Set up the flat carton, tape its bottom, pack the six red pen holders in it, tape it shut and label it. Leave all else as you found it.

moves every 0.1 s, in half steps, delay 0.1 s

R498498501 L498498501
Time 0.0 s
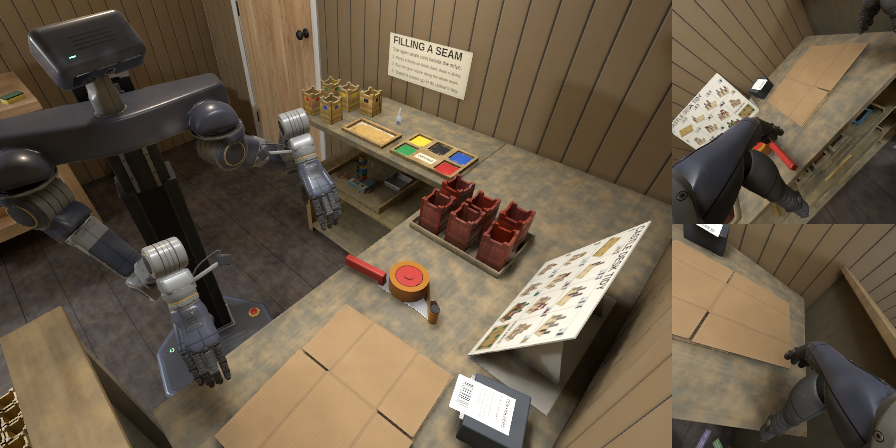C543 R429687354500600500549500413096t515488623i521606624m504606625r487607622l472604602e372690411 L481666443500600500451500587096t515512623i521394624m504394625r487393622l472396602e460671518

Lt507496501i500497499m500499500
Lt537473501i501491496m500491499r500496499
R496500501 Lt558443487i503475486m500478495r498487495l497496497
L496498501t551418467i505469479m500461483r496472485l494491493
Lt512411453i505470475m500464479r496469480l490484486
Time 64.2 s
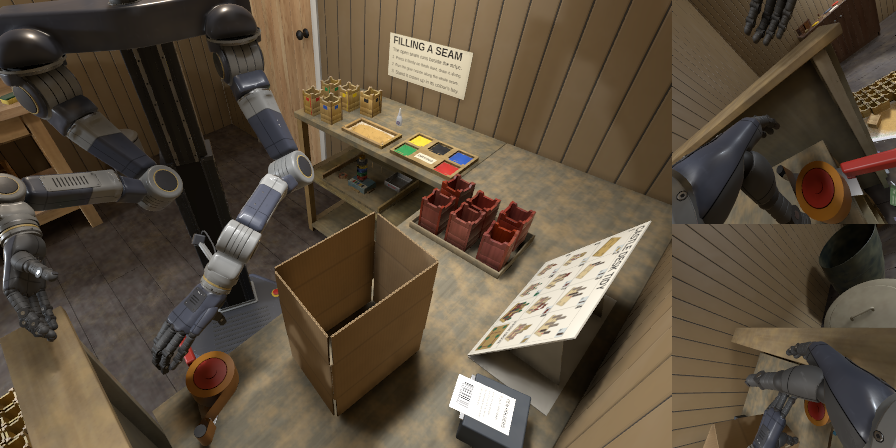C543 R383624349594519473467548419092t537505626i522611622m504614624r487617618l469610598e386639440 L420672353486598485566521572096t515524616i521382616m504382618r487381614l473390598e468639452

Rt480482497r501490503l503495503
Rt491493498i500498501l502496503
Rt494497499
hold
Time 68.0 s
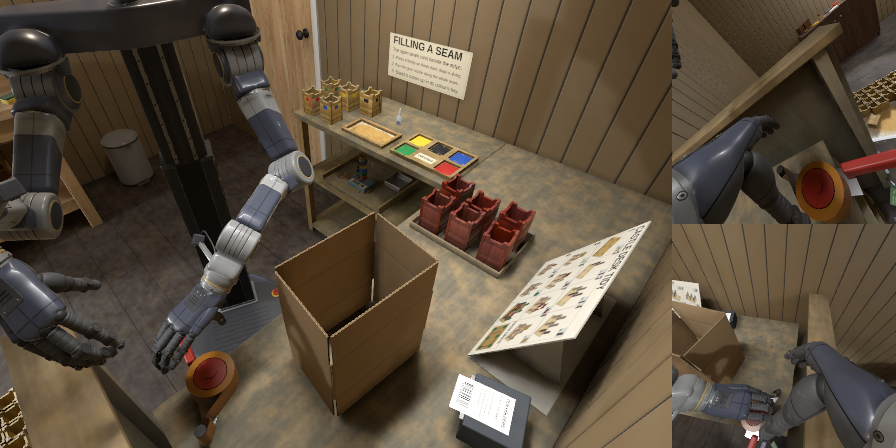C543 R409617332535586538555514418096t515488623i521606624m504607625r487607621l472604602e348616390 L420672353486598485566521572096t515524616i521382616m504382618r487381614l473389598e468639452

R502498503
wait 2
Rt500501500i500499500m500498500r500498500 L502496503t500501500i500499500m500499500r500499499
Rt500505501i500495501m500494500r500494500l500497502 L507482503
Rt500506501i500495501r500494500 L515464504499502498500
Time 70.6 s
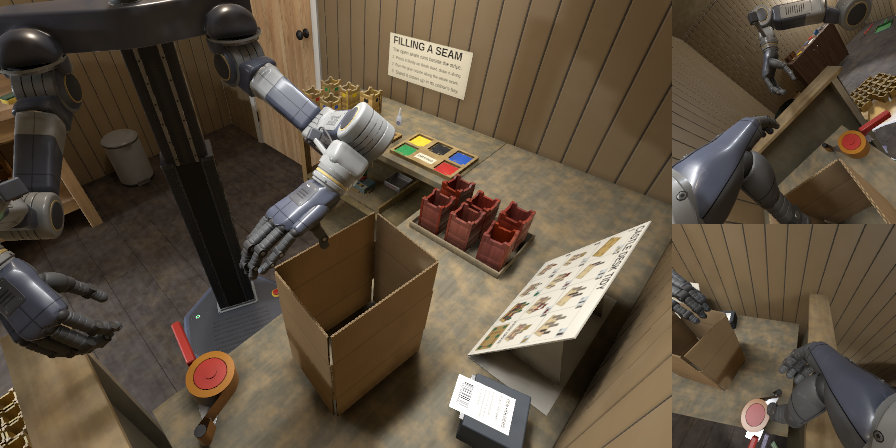C543 R410617332535586538555514418043t515515624i521573626m504573625r488571622l473577609e349615390 L475616357484597479582524552096t515525616i521381616m504381618r487380614l473389597e492608445

Rt500505500i500494500m500495500r500495500l500496500
Rt500505500i500494500m500495500r500495500
Rt500505500i500494500m500495500r500495500l500496500 L500500503
R497500502t500505500i500494500m500495500r500495500l500496500
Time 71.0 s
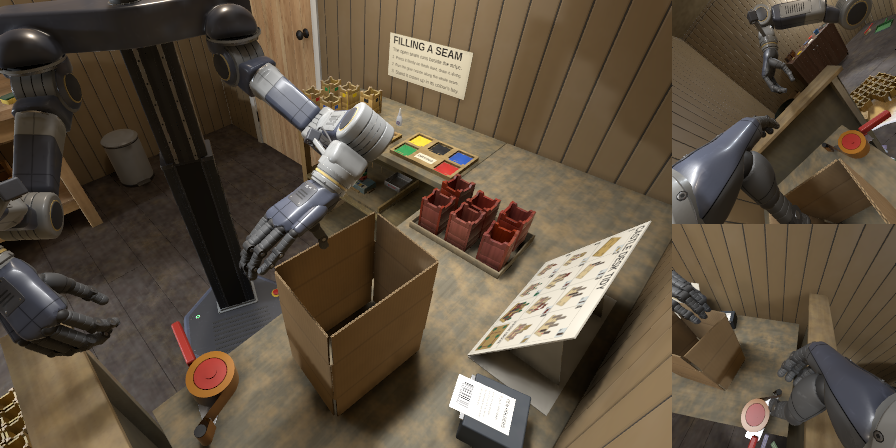C543 R410617332535586538555514418030t515521624i521566626m504567625r488565622l473573609e349615390 L475616357485597480582524552096t515525616i521381616m504381618r487380614l473389597e492608445

Rt499505500i500494500m500495500r500495500l500496500
Rt499505500i500494500m500495500r500495500l500495500
Rt500505500i500494500m500495500r500495500l500495500
Rt500505500i500494500m500495500r500495500l500495500
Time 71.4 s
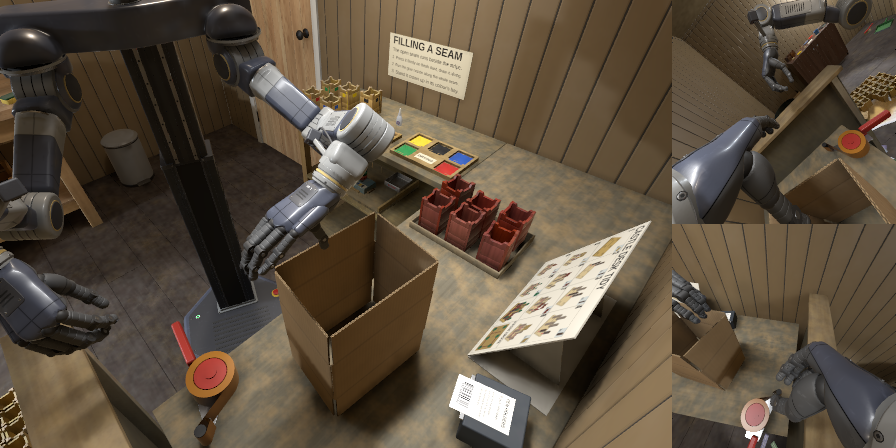C543 R409617332535586538555514418018t515527625i521559626m504561625r488559622l473568610e348616390 L475616357485597480582524552096t515525616i521381616m504381618r487380614l473388597e492608445

Rt500505500i500494500m500495500r500495500l500494500
Rt500506500i500494500m500495500r500495500l500494500
Rt500506500m500495500r500496500l500494500
Rt500506500m500495500l500494500 Ll499497497
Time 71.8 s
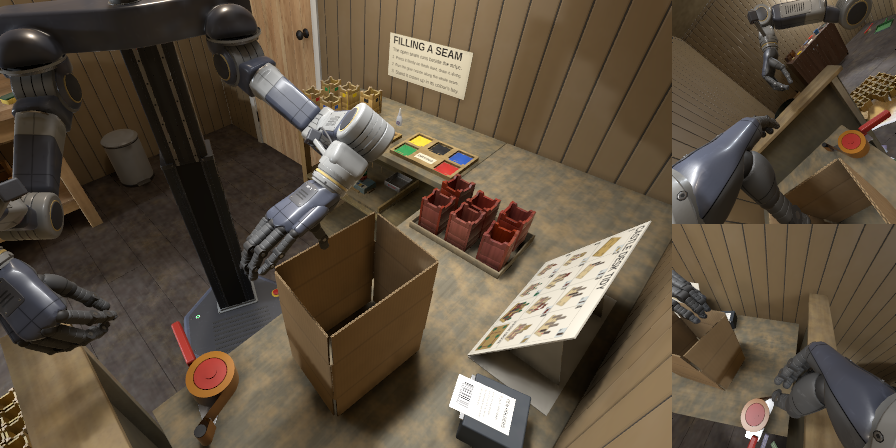C543 R409617332535586538555514418005t515533625i521552626m504555625r488553622l472561610e348616390 L475616357485597480582524552096t515525616i521381616m504381618r487380614l473388597e492608445

Rt500506500l500494500 B500504501
Rt500506500l500495500 B501513502
Rt500506500 B502526503
Rt500505498i500497499m500498499 B502539505
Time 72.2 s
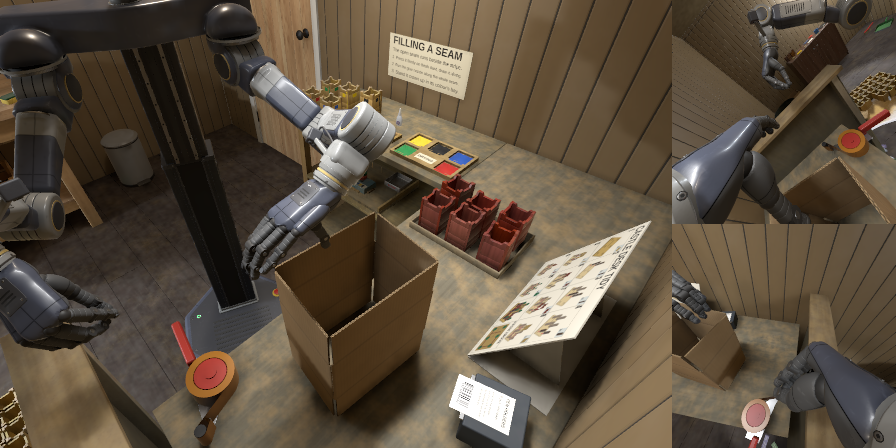C543 R412617333535585538556513418000t515539625i521551626m504551625r488551622l472554610e354616392 L478616358485597480582523553096t515525616i521381616m504381618r487380614l473388597e498608447

Rt501512495i499493497m500497498 B502548507
Rt501510496 B503553508
Rt501506498i499496498m500499499 B503555508
Rt501503499i500497499m500500501 B503554508
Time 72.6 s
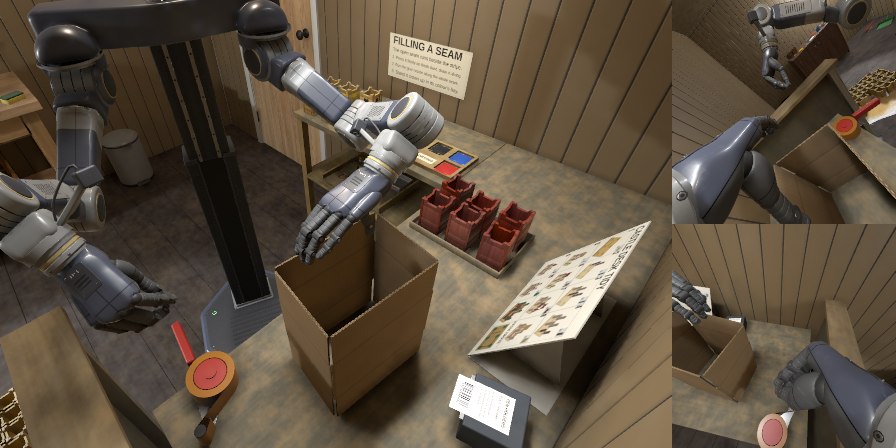C543 R438617340534586539557514419000t514542624i521551625m504549624r488551622l472553610e379615397 L504616367485597479580524554096t515525616i521381616m504381618r487380614l473388597e521608456

B502549507
Rt501503499i500497499 B502541506
Rm500499499 B502531504
Ll499497497 B501519503
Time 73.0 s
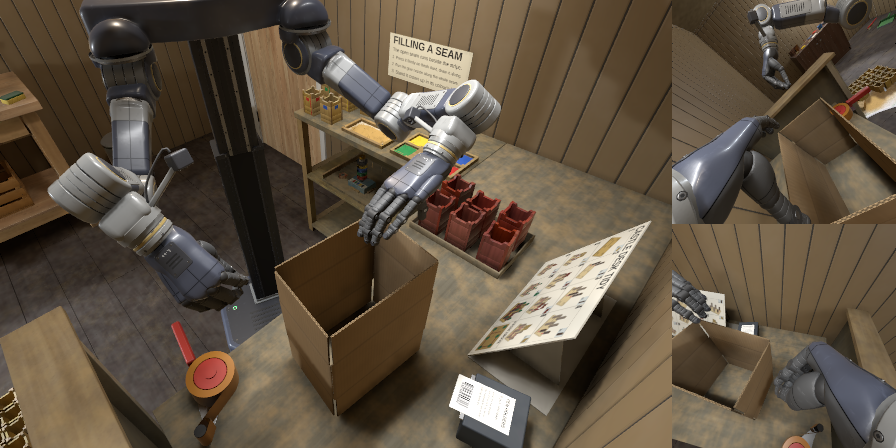C543 R461617347533586539559514420000t515541624i521551626m504550626r488551622l472553610e398616403 L526616375485597479579524556096t515525616i521381616m504381618r487380614l473388597e539608463

hold
hold
hold
hold
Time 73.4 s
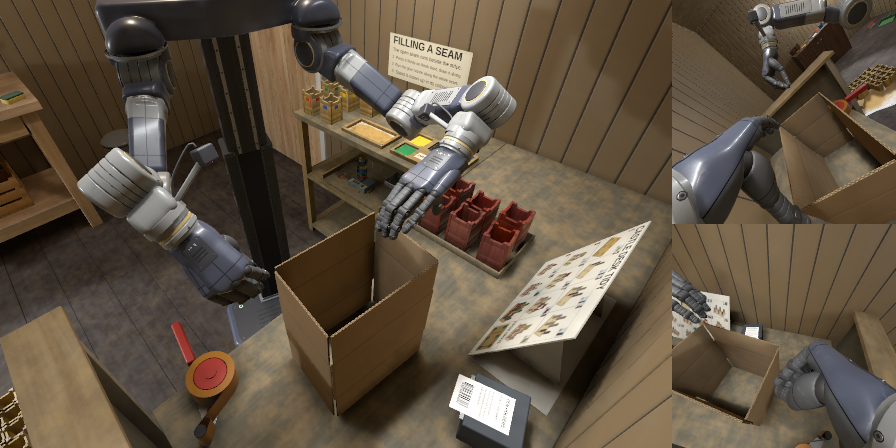C543 R463617348533586539559514421000t515541624i521551626m504549625r488551622l472553610e400616403 L528616376486597479579524556096t515525616i521381616m504381618r487380614l473388597e540608464

hold
hold
hold
hold
